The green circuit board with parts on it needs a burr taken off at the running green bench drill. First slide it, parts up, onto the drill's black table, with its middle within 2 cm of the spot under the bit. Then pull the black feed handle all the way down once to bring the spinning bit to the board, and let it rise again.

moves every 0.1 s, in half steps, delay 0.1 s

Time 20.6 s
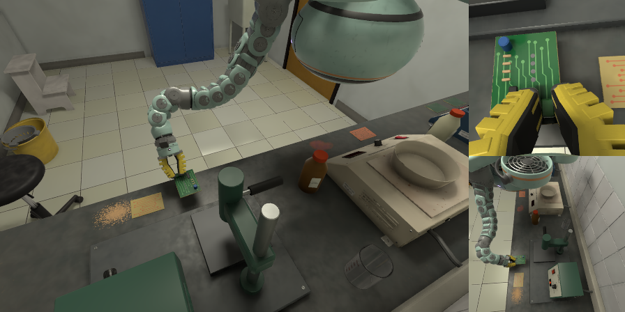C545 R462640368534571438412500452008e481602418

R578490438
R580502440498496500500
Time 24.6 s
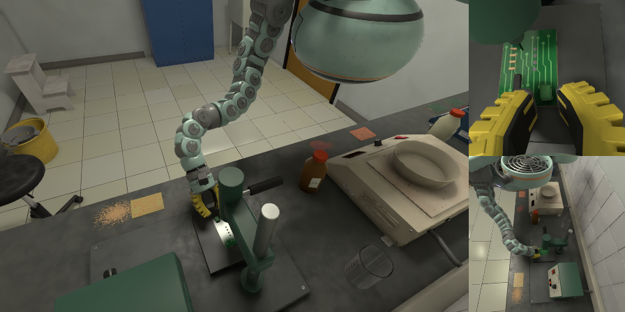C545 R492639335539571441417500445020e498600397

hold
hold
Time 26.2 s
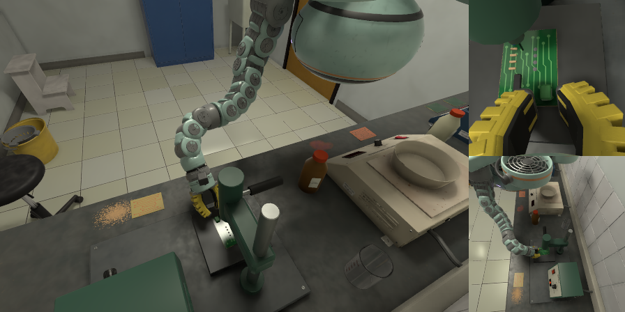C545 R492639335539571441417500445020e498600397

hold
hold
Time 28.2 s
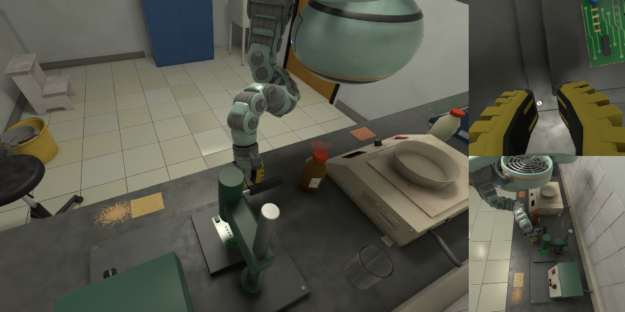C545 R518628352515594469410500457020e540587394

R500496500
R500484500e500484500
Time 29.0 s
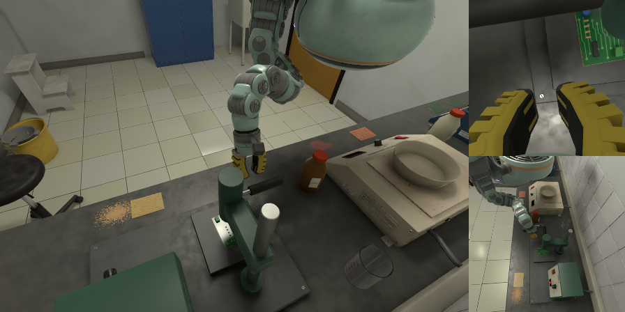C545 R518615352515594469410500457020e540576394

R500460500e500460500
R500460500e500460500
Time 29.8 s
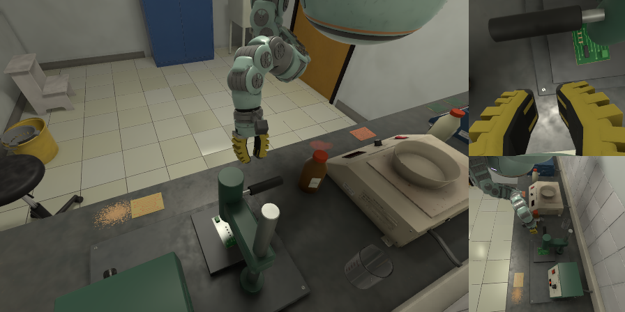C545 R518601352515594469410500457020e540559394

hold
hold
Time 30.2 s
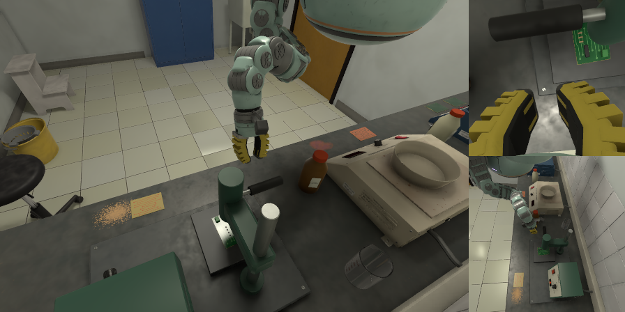C545 R518600352515594469410500457020e540559394

hold
hold
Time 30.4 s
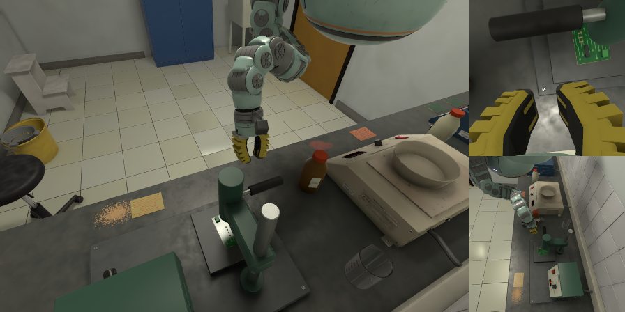C545 R518600352515594469410500457020e540559394

R508498486
R514498469
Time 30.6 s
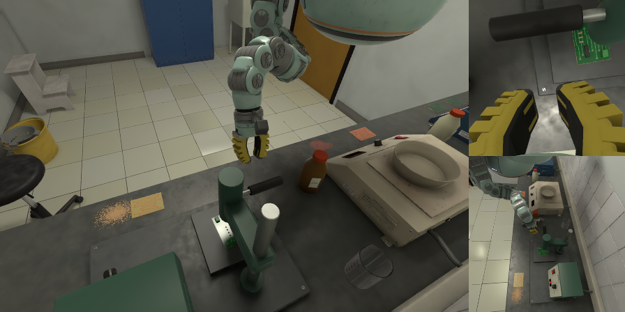C545 R518600351514594469410500457020e540559394

R524498446e494500481
R530498435e489500474
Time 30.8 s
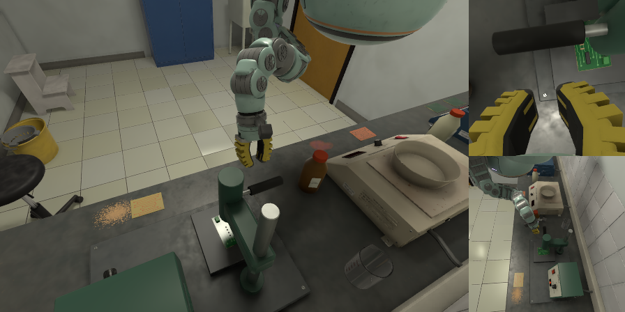C545 R521600345514594469410500457020e540559391

R529504441
R520512457
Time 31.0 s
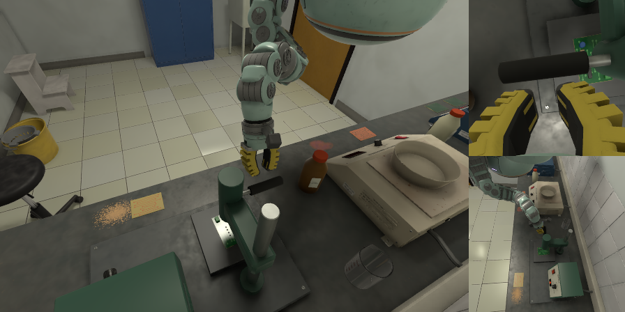C545 R524601338514594470410500457020e538559388

R510522478498500498500
R502526491
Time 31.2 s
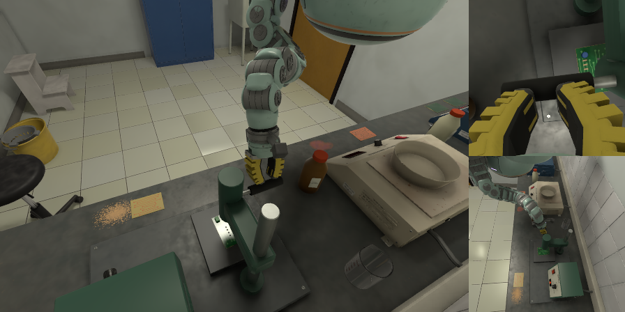C545 R526603336515594469410500457020e537560387

R500530500
R500532502
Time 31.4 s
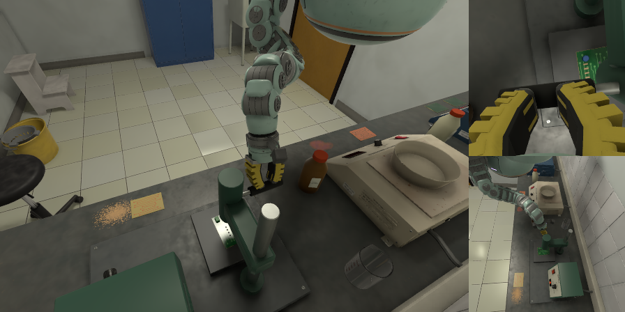C545 R526606335515594469410500457019e537561388

R500534502
R500536502
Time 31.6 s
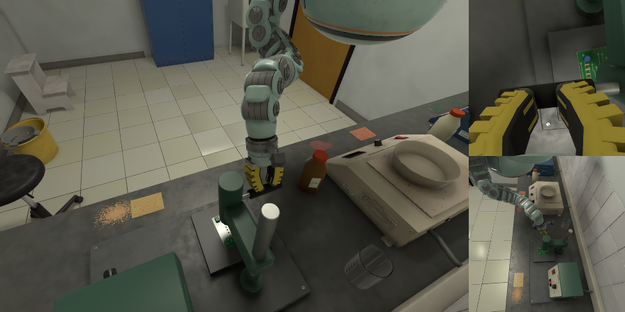C545 R526609335515594468410500457020e536563389

R500534502
R500530502
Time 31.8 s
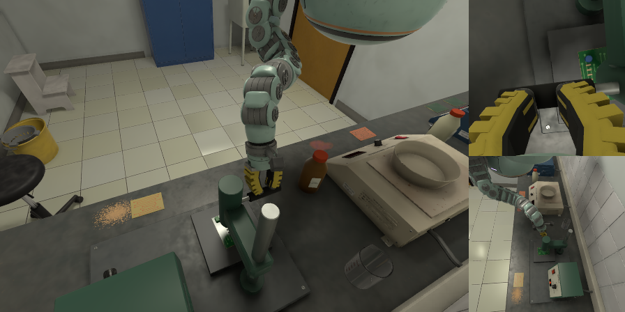C545 R525612335515594468410500457020e536564389

R502526502
hold
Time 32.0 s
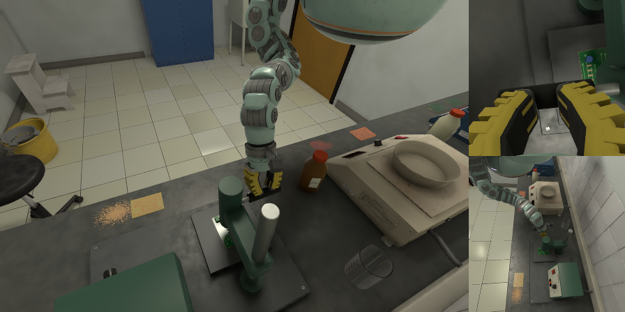C545 R525612335515593468410500457020e536564389

hold
R502524502502500500495
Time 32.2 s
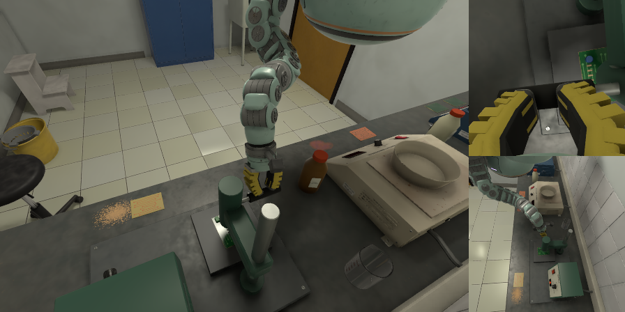C545 R525612335515593468410500457020e536564389

hold
hold
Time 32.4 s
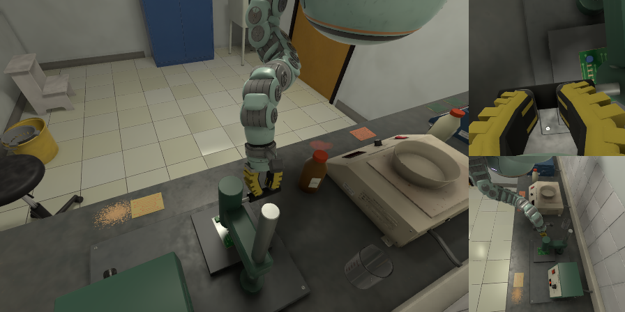C545 R525612335516593468410500457020e536564389

R502512502502500502510
R500500502
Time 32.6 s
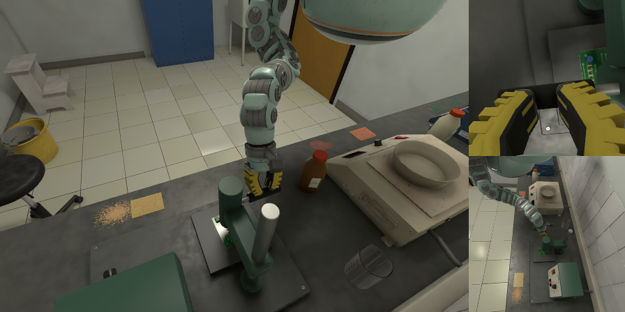C545 R525612335515594469410500457019e536564389

R502484502500502500504
R500468500
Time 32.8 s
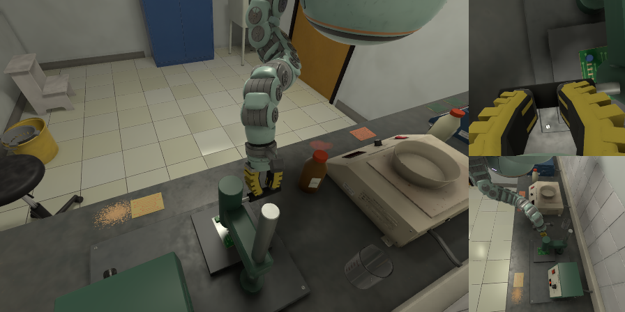C545 R525610336515594469409500458029e536563389

R502464500500500500500
R500464500
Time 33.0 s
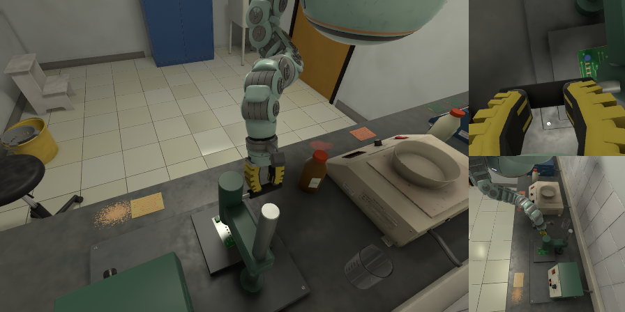C545 R526607336515594469409500458032e537562388

R494468509
R489474525500498500540
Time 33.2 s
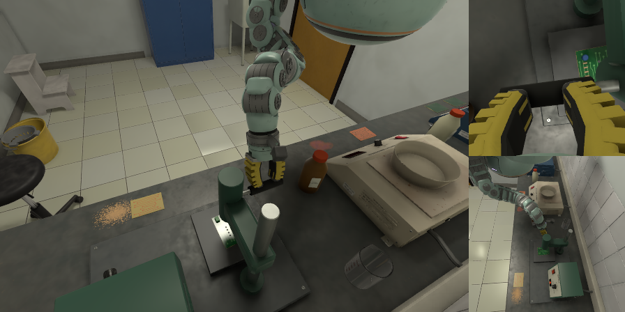C545 R525602337515594469409500458025e538559388

R480484543500500500540
R474492556502500500540
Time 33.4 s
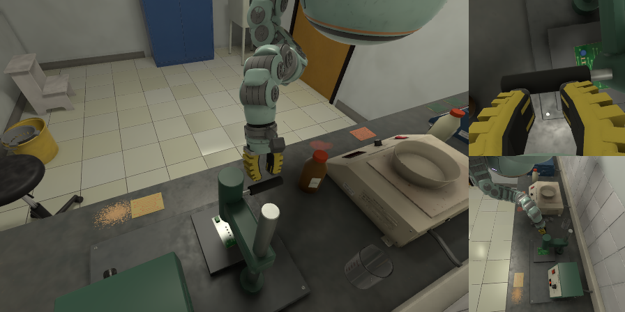C545 R523600341515594468409500457027e539559390

R471498561502500500540
R473500558500500500540e506498521
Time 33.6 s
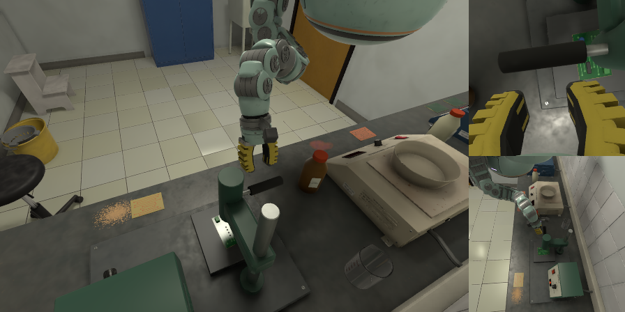C545 R520599347515594469409500458044e540560392

R479500547500500500540e507494517
R486502533502500502534
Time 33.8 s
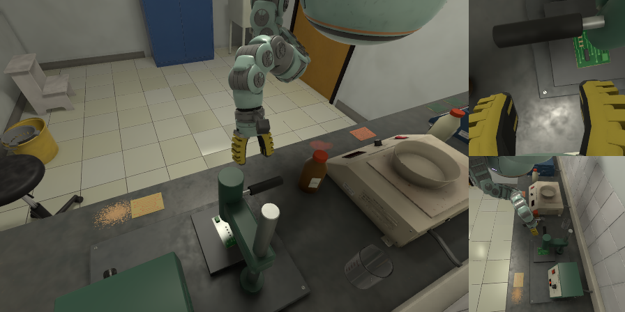C545 R518599352515594468409500458057e540559394

R491500516
hold
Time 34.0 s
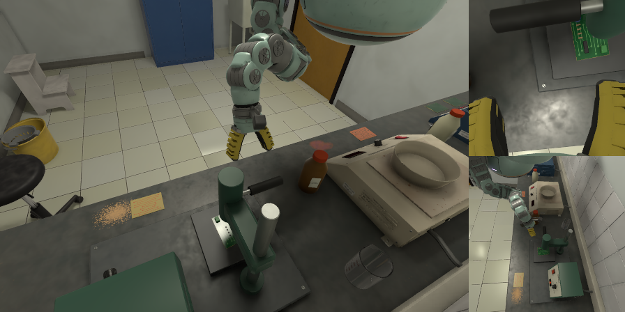C545 R517599355514594468409500458073e541559395

hold
R500502502
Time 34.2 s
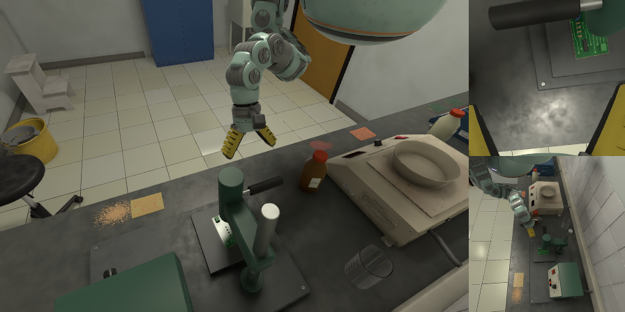C545 R517599355514594469409500458087e540559395

hold
hold
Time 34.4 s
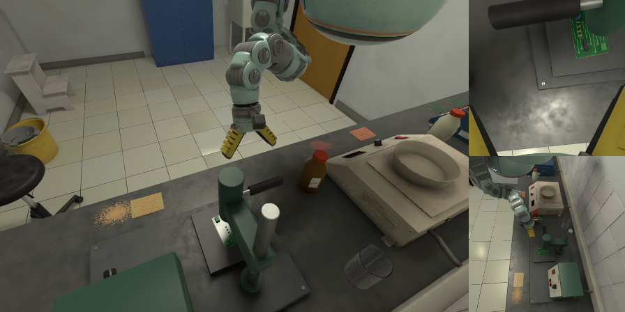C545 R517599355514594469409500458087e540559395

hold
hold
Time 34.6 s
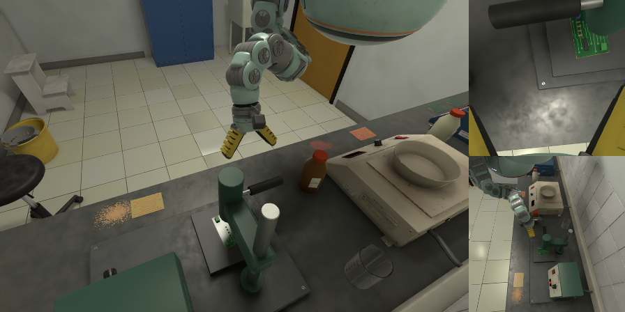C545 R517599355514594469409500458087e540559395

hold
hold
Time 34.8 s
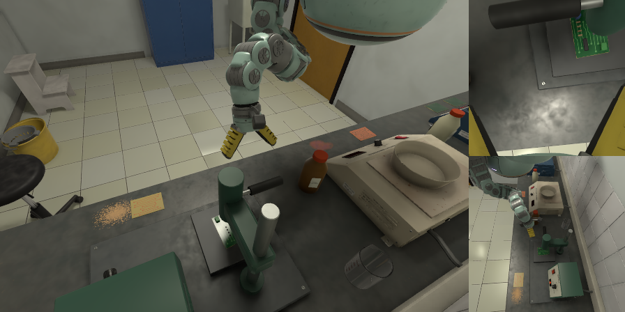C545 R517599355514594469409500458087e540559395

hold
hold
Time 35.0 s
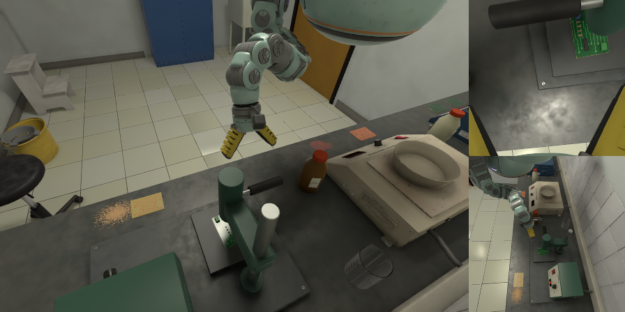C545 R517599355514594469409500458087e540559395

hold
hold
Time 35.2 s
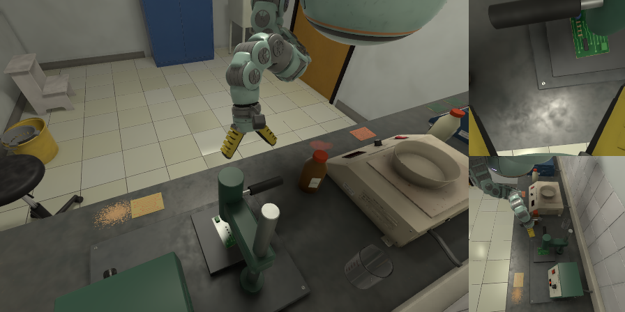C545 R517599355514594469409500458087e540559395

hold
hold
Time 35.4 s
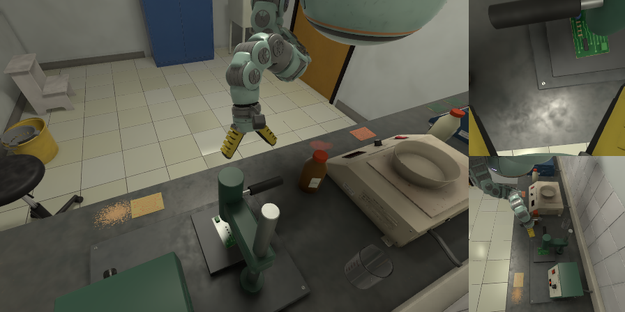C545 R517599355514594469409500458087e540559395

hold
hold
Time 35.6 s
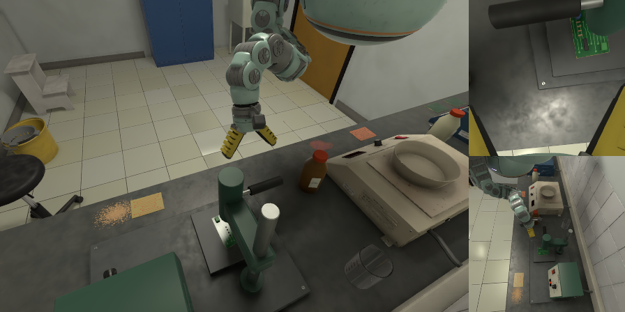C545 R517599355514594469409500458087e540559395

hold
hold
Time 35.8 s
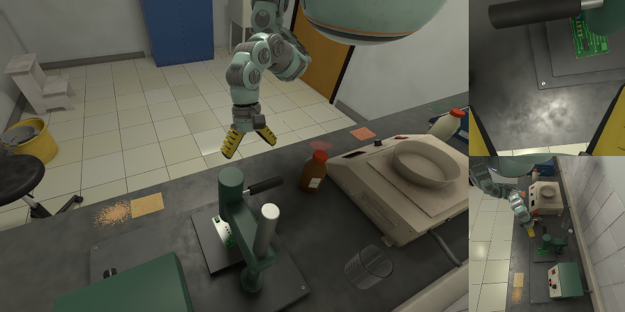C545 R517599355514594469409500458087e540559395

hold
hold
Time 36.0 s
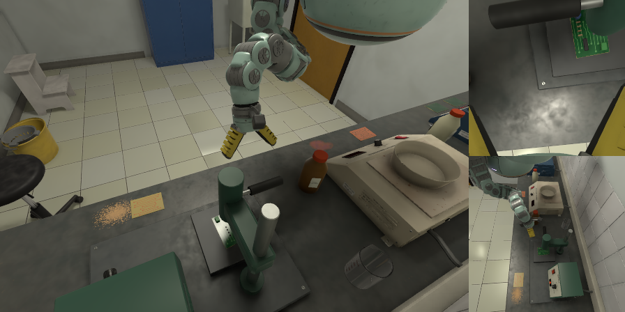C545 R517599355514594469409500458087e540559395

done
